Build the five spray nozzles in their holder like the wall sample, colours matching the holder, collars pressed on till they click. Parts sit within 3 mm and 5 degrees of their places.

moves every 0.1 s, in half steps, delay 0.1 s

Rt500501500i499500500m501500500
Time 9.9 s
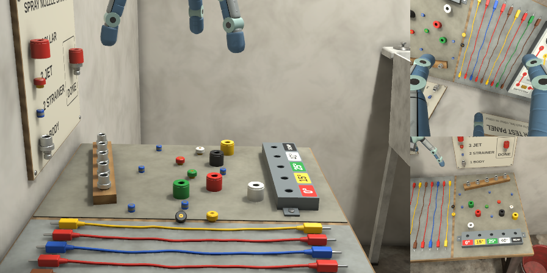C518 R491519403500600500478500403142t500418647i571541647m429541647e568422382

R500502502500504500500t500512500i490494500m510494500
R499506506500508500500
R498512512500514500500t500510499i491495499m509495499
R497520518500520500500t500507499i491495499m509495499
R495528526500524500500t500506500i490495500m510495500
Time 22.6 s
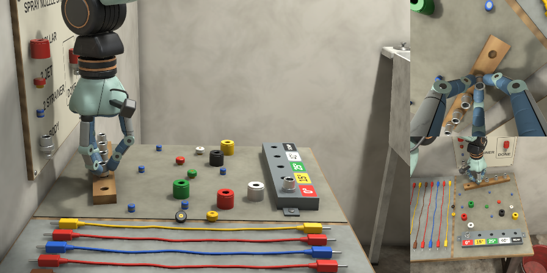C518 R457581455500600500401500485014t500486647i514508647m486508647e518469417

R531470500500502500500t500509495
R560470497500504500500t500508496i490495495
R584478496500504500500
R594490496500504500500
R598496496500504500500
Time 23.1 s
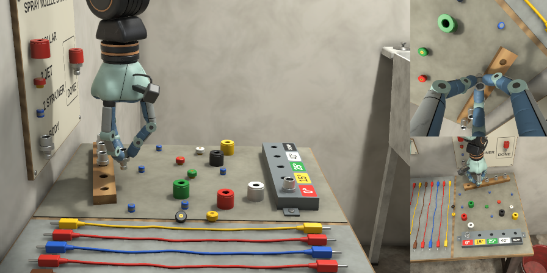C518 R471575455500600500401500487012t500488646i514507646m487508646e528455416

R603496495500504498500
R601496495498504498500
R601496495498506498500
R602496497
R600496497500504500500
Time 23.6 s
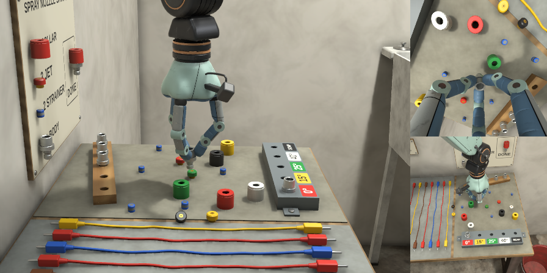C518 R497574454500600500400500492012t500488646i514508646m487508646e538445415

R601498495500506500500
R599498495
R593496495500504498500i489496495
R580496497500506498500
R559498499
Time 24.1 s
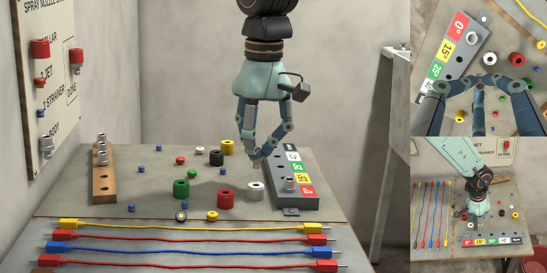C518 R524573452499600500400499496012t500488646i514508646m487508646e550436414

R535500499498502498500
R516500499
hold
hold
hold
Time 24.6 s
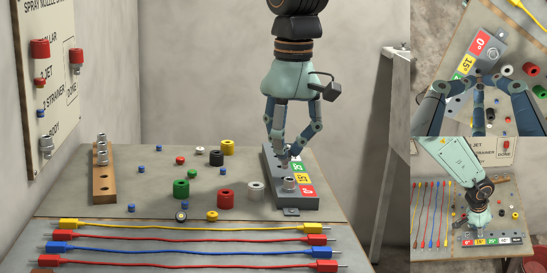C518 R533573452500600500400500498012t500488646i513508646m487508646e554435414

hold
R502508500499500506500
R506518501498500510500
R506520503498500508500
R502518500
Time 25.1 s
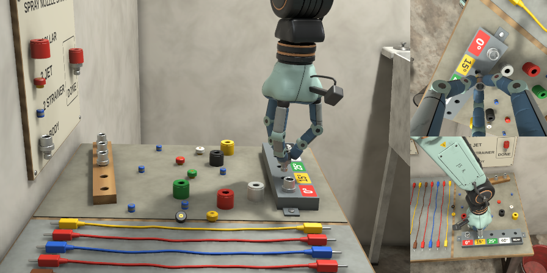C518 R534575452496600499400496498012t500488646i513508646m487508646e554436416

R500516498
R500518498
R500518500
R500516502t500506497i489494494m511495494
R500510500
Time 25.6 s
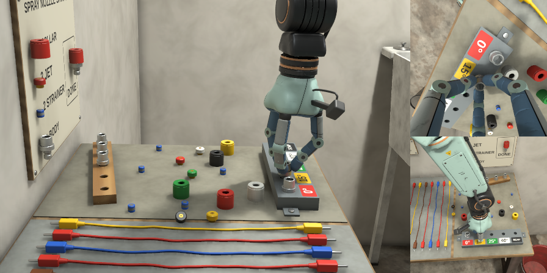C518 R534580452495600499400495498012t500488646i513508646m487508646e552438419

hold
hold
hold
hold
Rt500504499i494498498m505498498
R500502500t500501500i499500500m501500500
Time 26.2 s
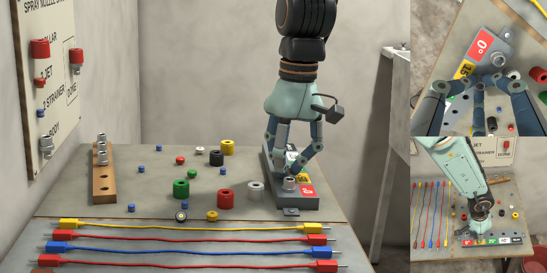C518 R534581452495600499400495498012t500487646i513508646m487508646e552439420

Rt500498500i502501500m498501500
Rt500496500i504502500m497502500
Rt500492500i505503500m495502500
Rm495502500
Ri501501500m498501500
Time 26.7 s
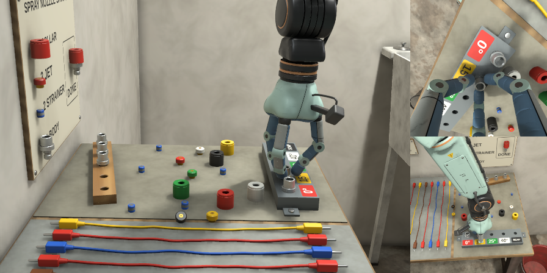C518 R534581452495600499400495498023t500481647i518510646m483510646e552439420

R500498500t500497500i501501500m498501500
R500486500
R496472501
R473462505
R443460511500496498500
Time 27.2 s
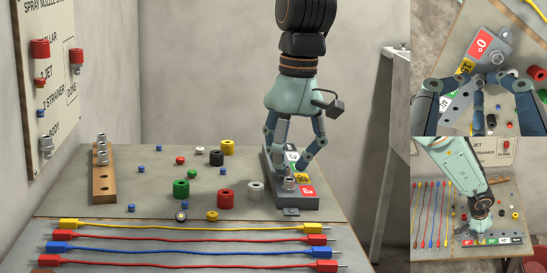C518 R534578452495600499400495498029t500477647i519511646m481511646e553437418

R417474517500494498500
R402492520500496498500
R394500520500496498500
R394502520500496500500
R396502521500496500500
